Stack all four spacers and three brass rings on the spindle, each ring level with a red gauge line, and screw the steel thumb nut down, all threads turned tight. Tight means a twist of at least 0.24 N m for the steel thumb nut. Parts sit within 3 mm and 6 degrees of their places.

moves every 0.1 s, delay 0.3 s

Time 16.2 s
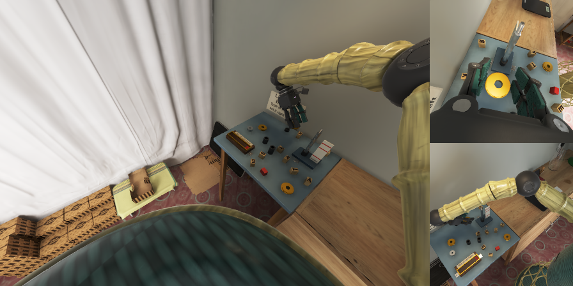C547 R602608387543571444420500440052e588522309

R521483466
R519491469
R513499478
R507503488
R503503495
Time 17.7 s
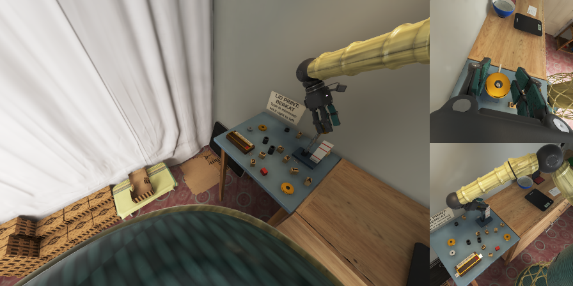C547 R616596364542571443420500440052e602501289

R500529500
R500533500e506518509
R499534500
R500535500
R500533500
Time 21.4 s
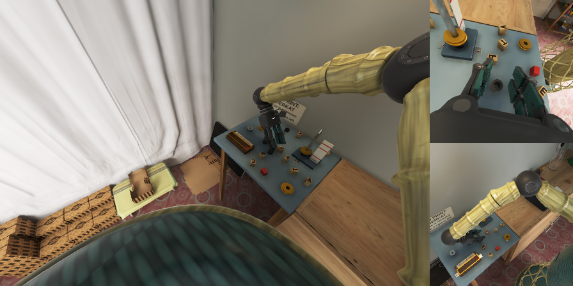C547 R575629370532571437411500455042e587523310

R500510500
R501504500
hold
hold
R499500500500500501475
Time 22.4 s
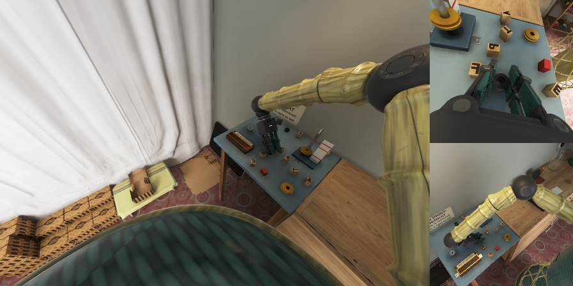C547 R575639370532571437411499455026e586529313

R501492499
R502482499e504490494
R508469499500499500500e505482490
R516461498500498499500e506475486
R522458497500497500500e509473483
R526458496500497500500e511474481
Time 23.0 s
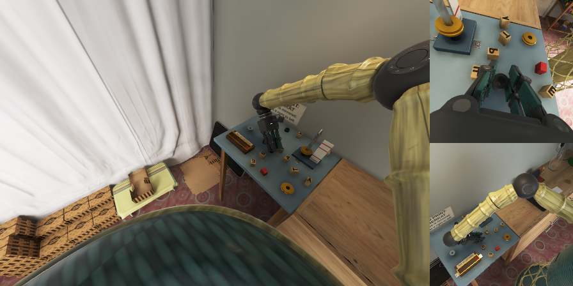C547 R576633369532571437411500454026e587526312

R528459496499497500500e510476481
R528459496499496500500e509476481
R528458496500496499500e509477481
R528459496500496499500
R532462496499496500500
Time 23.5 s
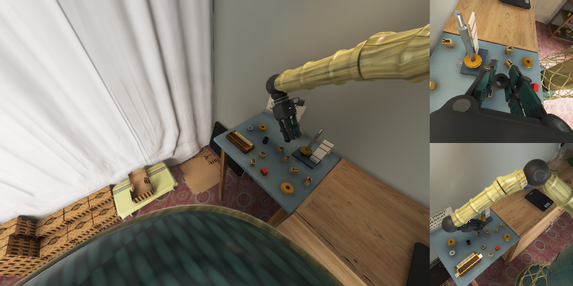C547 R589611368535571439414499449026e592512302

R534467496499496500500
R535478495500496499500
R532488495500496499500e499487490
R524496497e495491495
R513502499
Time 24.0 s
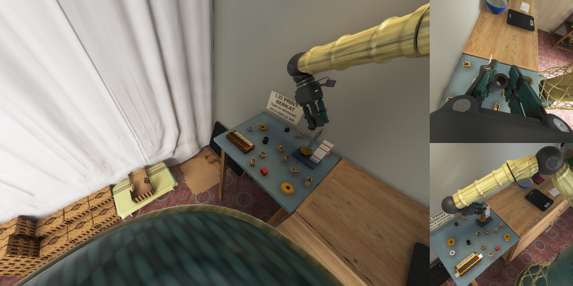C547 R606590365540571442418499443026e597501291

R505503500500499500500
hold
hold
hold
R500505500
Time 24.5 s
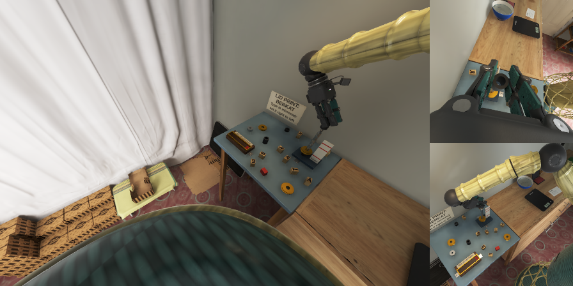C547 R615589364542571443420499440026e598497288

R500510499
R500514500
R499517500
R500519500
R500520500
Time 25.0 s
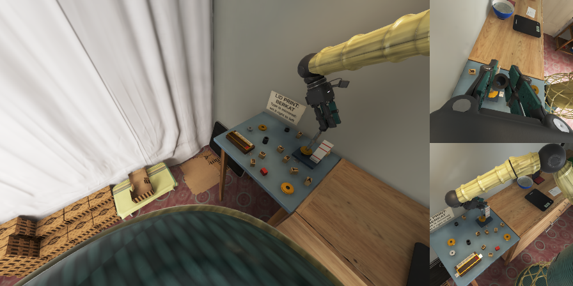C547 R615592364542571443420500440026e598498289

R499526500e505512507
R499534500e506517509
R500538500e505519511
R500538500e504519511
R499533500e503517510
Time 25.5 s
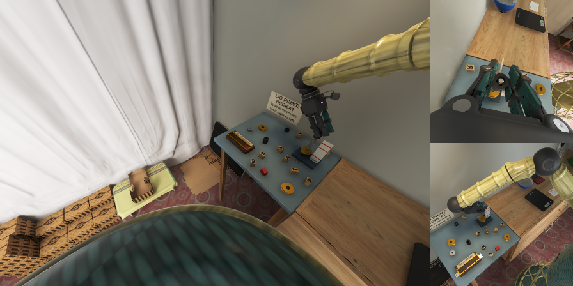C547 R615603364542571443420500440026e599503293

R499529499e503515508
R500520499e502511505
R500512500500500500516e501507503
R500505500
hold
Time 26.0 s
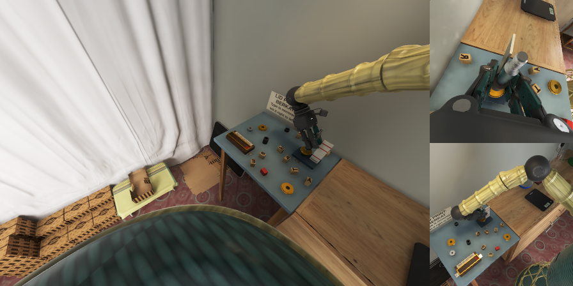C547 R615624364542571443420500440026e601514298

hold
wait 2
R494500507
R487500516
R479500525
R475499528500500500526e482515517
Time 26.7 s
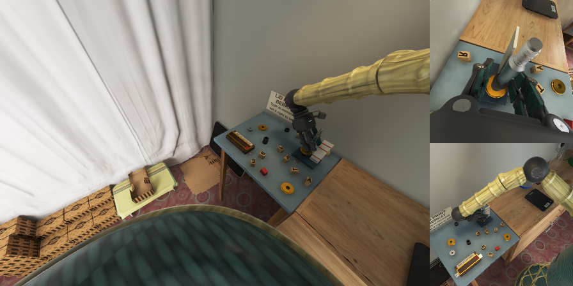C547 R615626364542571443420500440042e601516300

R473499517e485508511
R474498500e489497503
R473498481e494484494
R472499466e498475487
R475502456e502473483
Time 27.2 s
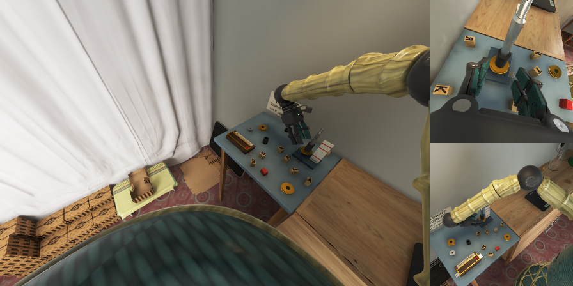C547 R604626375542571443420500440067e593521306

R478505451e505475482
R482507449e506477482
R485508448e507480483
R487508447e507482483
R487509448e506484485
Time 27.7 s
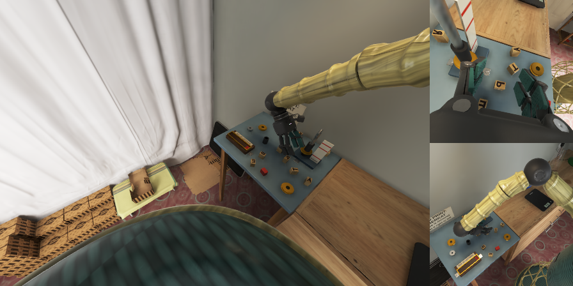C547 R590627357543571444420500440068e592509300

R488508452e504486487
R489507457e503489489
R492505469e503493492
R495503481e502496496
R498501491e502498498
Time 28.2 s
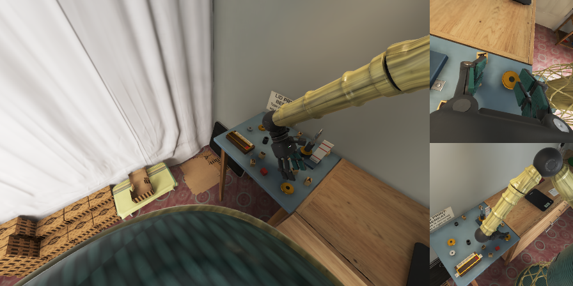C547 R583631329543571444420500440068e594500292

R499501497
R500500500500500500500
hold
R500501500
R500505500
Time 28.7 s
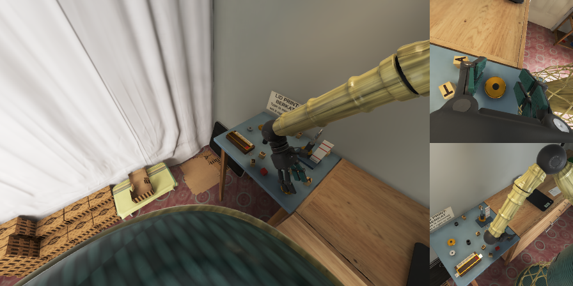C547 R580633319542571443420500440068e595497290

R500510500
R500515500
R500517500
R500513500
R499508500
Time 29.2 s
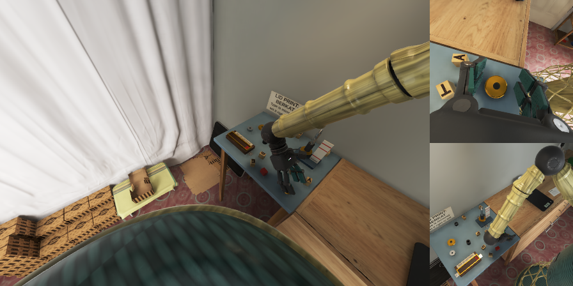C547 R580636319542571443420500440068e595499291

R499504500
hold
hold
R500500500500500500476
hold
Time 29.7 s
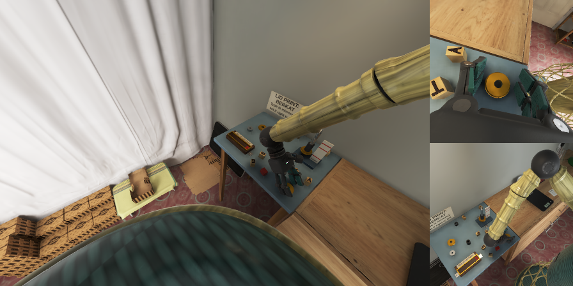C547 R580642319542571443420500440068e594503295

hold
hold
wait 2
R500491500e504495494
R501481501e505489489
R507470508e504483485
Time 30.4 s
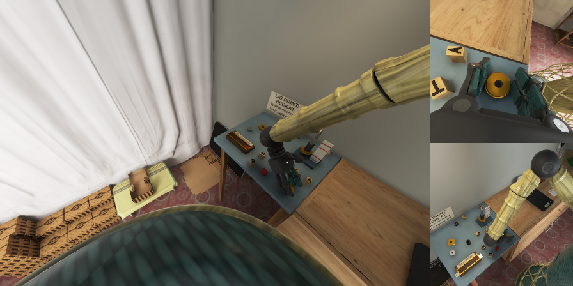C547 R580642319542571443420500440053e594503295

R513462517e504482483
R518460524e505484483
R521461527e503488486
R522462528e503490489
R522461528e502491491
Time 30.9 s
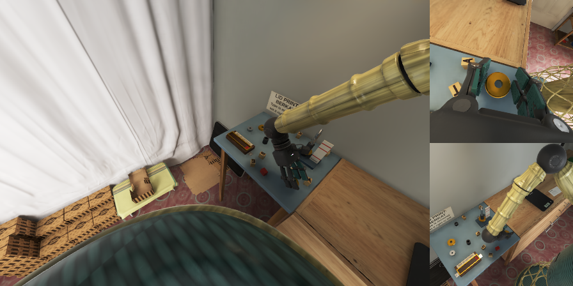C547 R583630323542571443420500440053e596496289

R522462528e501493492
R522463528e500495494
R523463529e499497497
R523464531e499499500
R524472532e499505505
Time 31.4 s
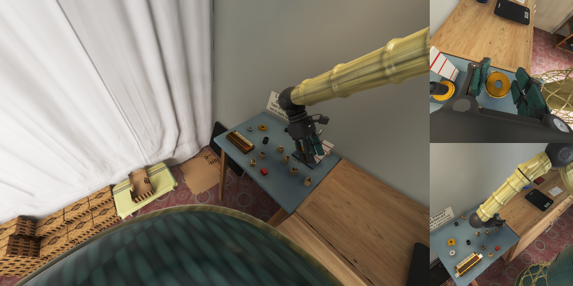C547 R595608338542571443420500440053e598491282

R525480532e500510510
R524489531e501514513
R522496527
R515504518
R507509509
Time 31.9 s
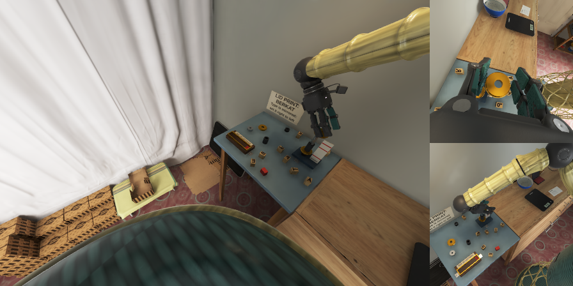C547 R609591355542571443420499441053e598493284

R502506503
hold
hold
R499504499
R499509500
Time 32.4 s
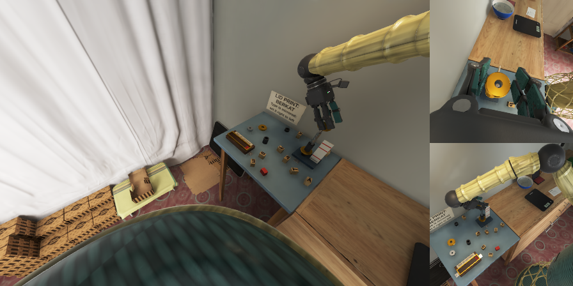C547 R616592364542571443420500440053e599499289

R499513500
R500516500
R500517500e505508504
R500517500e505509504
R499523499e504511506
